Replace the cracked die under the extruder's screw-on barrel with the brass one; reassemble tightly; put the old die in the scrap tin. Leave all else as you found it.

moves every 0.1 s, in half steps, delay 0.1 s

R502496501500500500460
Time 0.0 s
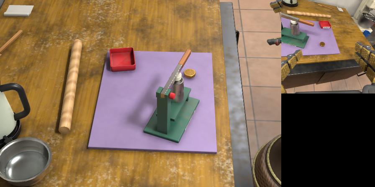C544 R607728568422550538526470592132e696618606

R492500492499500502460
R476504479497502503460
R453512461496504505500
R433516442493504506500
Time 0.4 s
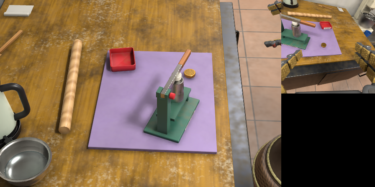C544 R604729566422550538527471592132e694618602

R422522433492502508500
R421522430492502510460
R420520432491504511460
R420518432491504511460
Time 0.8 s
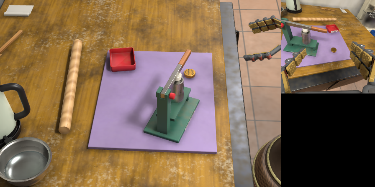C544 R586734550421548539532478592111e682623585

R420520432492502510460
R421520430492502510460
R419520430492502510460
R419518430491502511460
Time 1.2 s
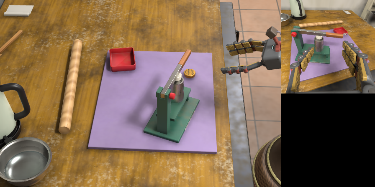C544 R568739536420545539537485592075e668631569

R419518430491502511466
R418520431489504511500
R417520433489504511500
R418520436491502511500
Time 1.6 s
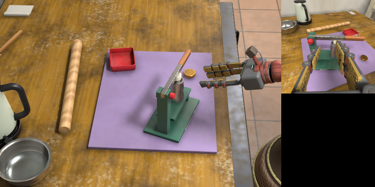C544 R550745521418542540541493591038e656642555

R430518449494500508500
R446514469496500505500
R469504487
R491498496
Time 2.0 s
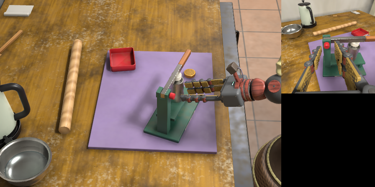C544 R536749511418540540543498590036e646653546

hold
R504494500499498502500
R502496501
R501498503500500500496
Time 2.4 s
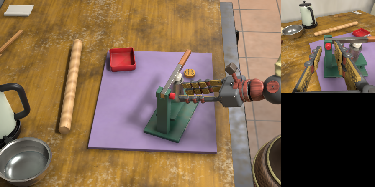C544 R535749511417539539542499591036e645654546

R493500506
R485504511499500502500
R477508514
R473512517
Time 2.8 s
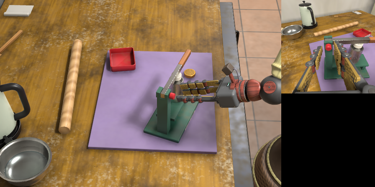C544 R533750512417539540543499590032e644655546

R476510516
R481506514500500500477
R488502508
R496498505
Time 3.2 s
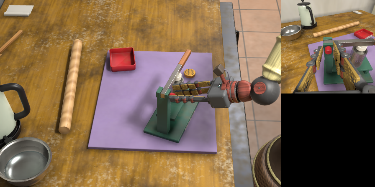C544 R528753515417539540543499590029e640658546

R499498502
R501496503
hold
hold
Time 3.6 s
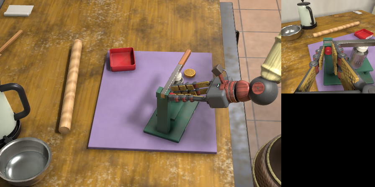C544 R527753515417539540543499590019e640658547

R520496493
R539496484
R561496473
R571496471501502498500
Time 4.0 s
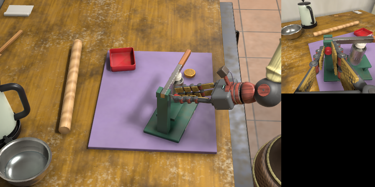C544 R531753513417539540543499590019e642658546

R565510473501508492500
R550530478504516486500
R531558483506524481500
R519578486507528479500
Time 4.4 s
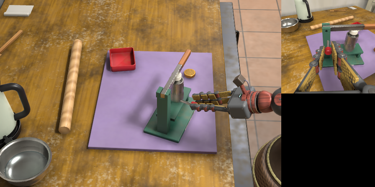C544 R544758507423543547549494587019e646659540

R513592490507526477500
R509598493507526477500
R510598498505526478500
R507596499504524480500
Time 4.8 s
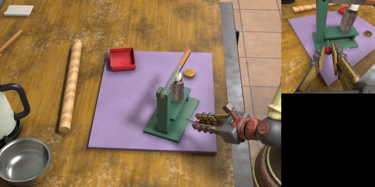C544 R546778504443552564564480574019e638677529

R506580502504518484500
R505562504505512489500
R505536504500506494500
R503516503
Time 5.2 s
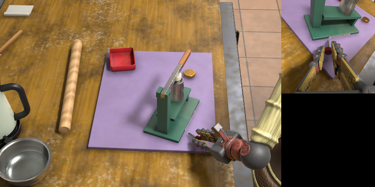C544 R546795504457555572570470565019e631697524

R502502501
hold
hold
R504500502500500500513
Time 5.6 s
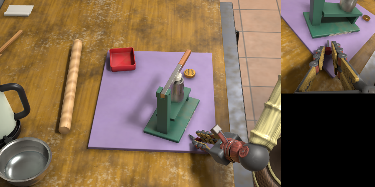C544 R546796504457555572570470565019e631699523

hold
hold
hold
hold
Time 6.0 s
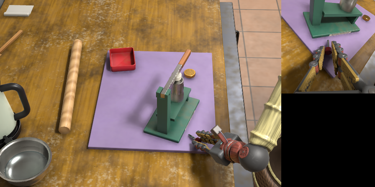C544 R546796504458555572570470564020e631699523

R501494503
hold
hold
hold
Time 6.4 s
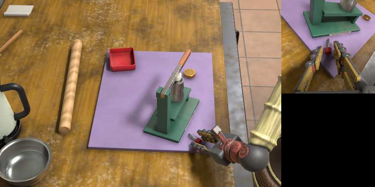C544 R546797504458555572570470565032e630699523

hold
hold
R503496503
R505494504
R505492504
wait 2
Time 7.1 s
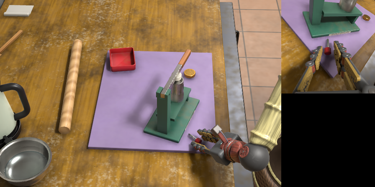C544 R547796504458555572570470565032e631699524

hold
R503474503497502501500
R503452503496504500500
R503434503485512500500
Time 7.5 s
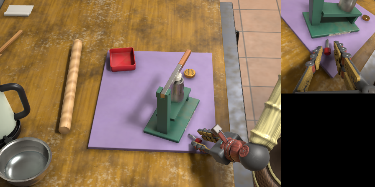C544 R547795504458556572571471564032e631697524

R503432508474520500500
R498430510470524500500
R496434514470526500500
R495436517470526500500
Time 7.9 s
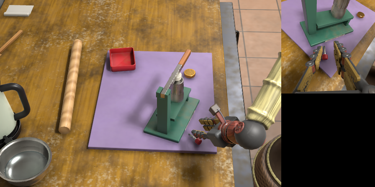C544 R546781505466566567578481559032e630684530

R493436521470526500500
R494440526468524500500
R493444527468524500500
R490446530470526500500
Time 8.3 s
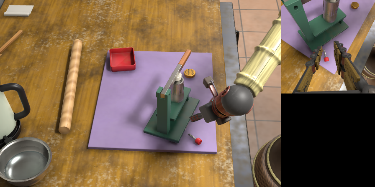C544 R545770509477580555588494547032e629670539

R490450530470526500500
R488452534470524500500
R487452538470524500500
R485452541468526500500
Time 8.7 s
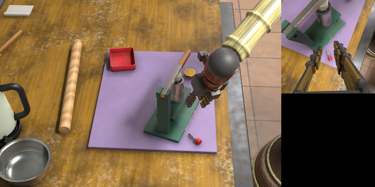C544 R543761514484590541595502532032e629658551

R484454543468526500500
R481456546470524500500
R481458546470524500500
R482460544470524500500
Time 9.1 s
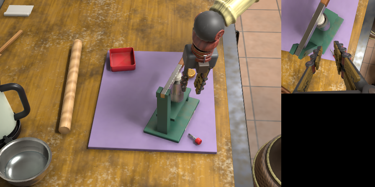C544 R538751524490598520599508511032e630649564

R484464543470524500500
R486468540470526500500
R487472538470526500500
R486476533470524500500
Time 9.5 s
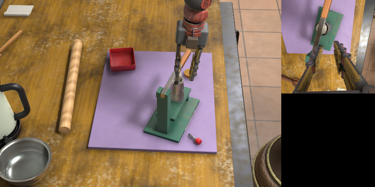C544 R534744532491600499599509490032e632642577

R487480531470524500500
R485484535470524500500
R486492540470524500500
R489508532471522501500
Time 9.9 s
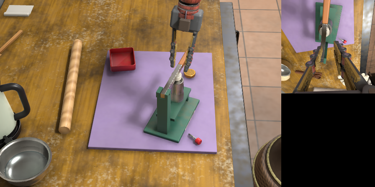C544 R531740539489597478595505471032e633638586

R494520519478518502500
R500516506487510501500
hold
hold
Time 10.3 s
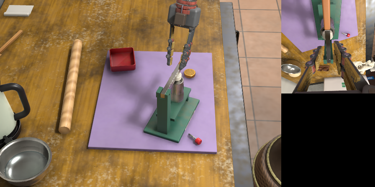C544 R529744544484592465591499458032e634638592

hold
R505496504
hold
R503506503
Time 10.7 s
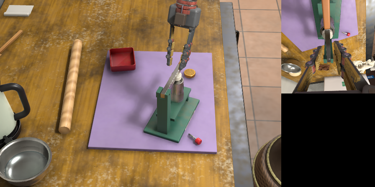C544 R529743543484592464591499458032e634637592

R504522502
R504536502
R504536502
R503524503500500500475
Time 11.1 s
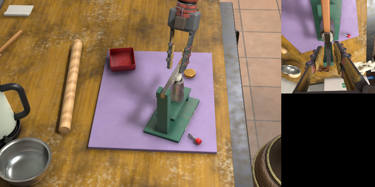C544 R529748544484592464591499458032e632639591

R503508503
hold
R504496502
hold
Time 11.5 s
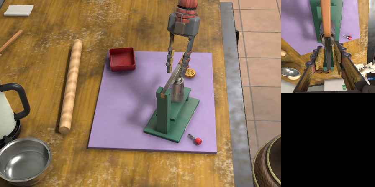C544 R529752544484592465591499458032e631640591

hold
hold
hold
hold
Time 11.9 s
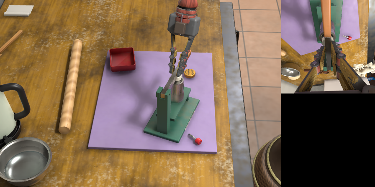C544 R529752544484592465591499458015e631640591

R503476503
R503456503
R502442505
R499446508500502500500
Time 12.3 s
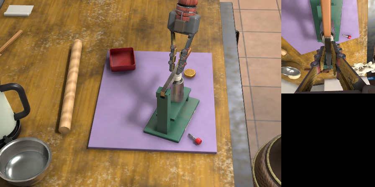C544 R529748544484592465591499458014e633639592

R480470522500508500500
R461500538500514500500
R444526552500518500500
R436538560500522500500
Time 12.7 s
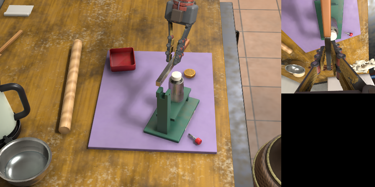C544 R526742547483592466589499455014e632639593

R439552559499522502500
R448564552499522502500
R462578540501522503500
R473588530501522503500
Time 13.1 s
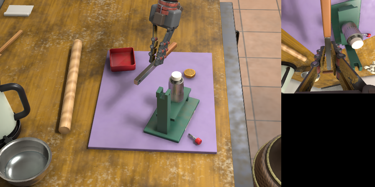C544 R511755560478592468580498440014e622647596

R483596521501524503500
R489598517500526500500
R495598511500526500500
R499596508500524500500
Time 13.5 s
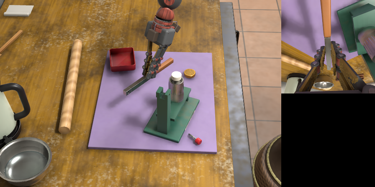C544 R506772564473592472570499429014e615656596

R503582503501518503500
R504560502501510503500
R506536500
R504516500500502500500
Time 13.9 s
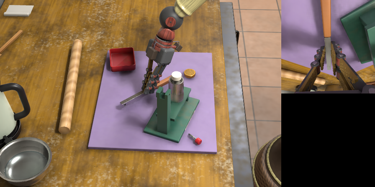C544 R505793565469592477558500419014e610664594

R504502502
R504498502
R504498502
hold
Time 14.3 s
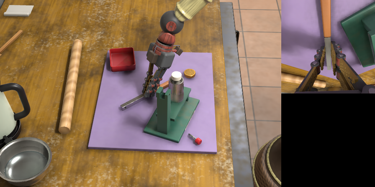C544 R505796565469592478558500418014e609666594

R502498501500500500512
hold
hold
R504498502
hold
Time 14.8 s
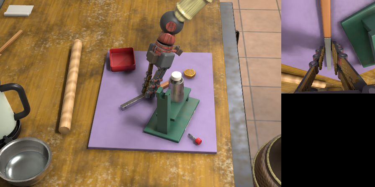C544 R505796565469592478558499418024e608666594

hold
hold
hold
R502476501
R502452501500500500522
